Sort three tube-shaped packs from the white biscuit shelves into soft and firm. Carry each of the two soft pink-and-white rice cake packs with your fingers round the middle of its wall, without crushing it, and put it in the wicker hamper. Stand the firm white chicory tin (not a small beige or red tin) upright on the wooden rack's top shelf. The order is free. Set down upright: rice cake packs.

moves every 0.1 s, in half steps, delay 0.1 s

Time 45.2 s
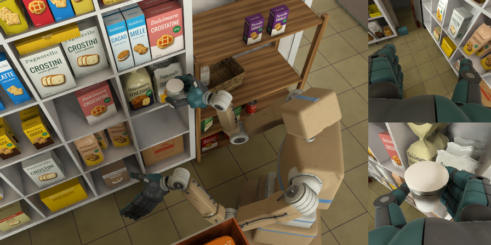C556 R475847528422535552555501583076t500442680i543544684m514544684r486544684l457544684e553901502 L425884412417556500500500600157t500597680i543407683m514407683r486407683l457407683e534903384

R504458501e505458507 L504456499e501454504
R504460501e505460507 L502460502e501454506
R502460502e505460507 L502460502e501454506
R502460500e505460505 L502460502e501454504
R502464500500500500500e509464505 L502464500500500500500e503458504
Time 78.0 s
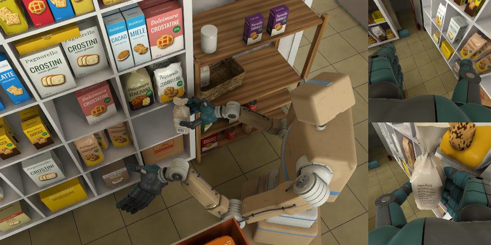C556 R487904534410539520522501597070t500447680i543543684m514543684r486543684l457543684e620910510 L425865412417556500500500600157t500597680i543407683m514407683r486407683l457407683e537879385

R599496542500518498500
R596496546500518498500
R595496550500518498500
R594496557500520498500
R590496561502522498500
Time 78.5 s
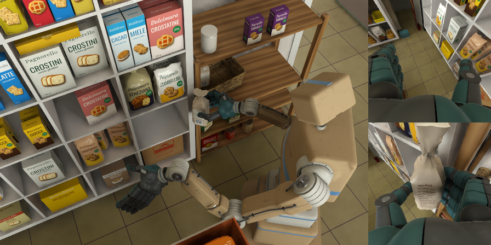C556 R514904546415540534537501593070t500447680i543543684m514543684r486543684l457543684e643909512 L425865412417556500500500600157t500597680i543407683m514407683r486407683l457407683e537879385

R581498569501524496500
R572498578499526496500
R556500589500528498500
R541504597500528498500
R528502605502528498500
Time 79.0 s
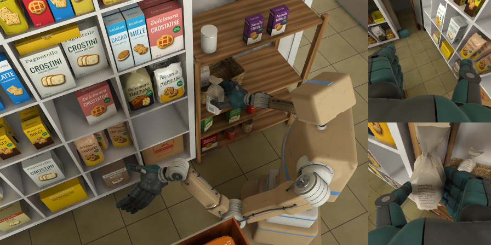C556 R532904567425542551557501582070t500447680i543543684m514543684r486543684l457543684e661900532 L425864413417556500500500600157t500597680i543407683m514407683r486407683l457407683e537879385

R516498607502526500500
R506494608502524500500
R502490609502524498500
R500488607502524498500
R500490607502524498500
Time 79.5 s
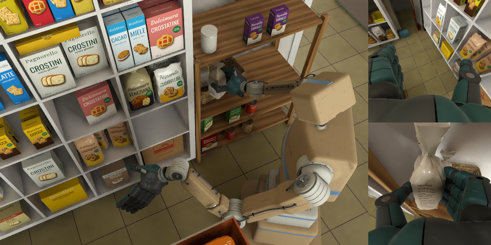C556 R535904596438543566573501568070t500447680i543543684m514543684r486543684l457543684e659883562 L425864413417556500500500600157t500597680i543407683m514407683r486407683l457407683e537879385

R504494607503522495500
R512498607503520493500
R520510604501518494500
R526520603501518494500
R527532597501514494500
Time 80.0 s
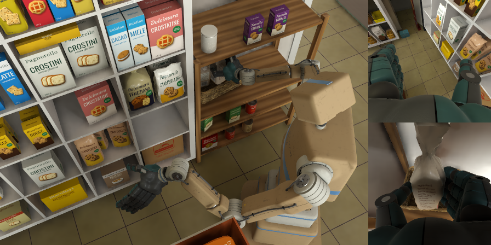C556 R538907625453545576584497554070t500447680i543543684m514543684r486543684l457543684e652869576 L425864413417556500500500600157t500597680i543407683m514407683r486407683l457407683e537879384

R524540591499512494500
R520550590498508498500
R511558585499504504500
R504562580499500506500
R497562573499498506500
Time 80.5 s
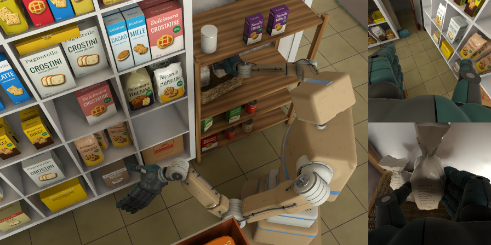C556 R542921650459547578588497548070t500447680i543543684m514543684r486543684l457543684e648869577 L425864413417556500500500600157t500597680i543407683m514407683r486407683l457407683e537879384

R491556564499496506500
R488552552499496504500
R490544538
R493538521500498500500
R497528509
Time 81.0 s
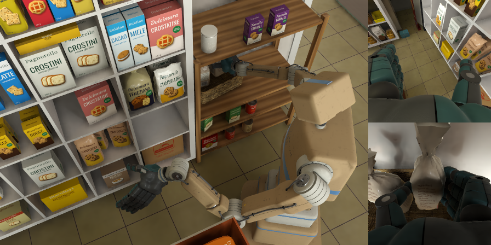C556 R539937664455547576586500551070t500447680i543543684m514543684r486543684l457543684e637877574 L425864413417556500500500600157t500597680i543407683m514407683r486407683l457407683e537879384

R500520502
R501510496
hold
hold
hold
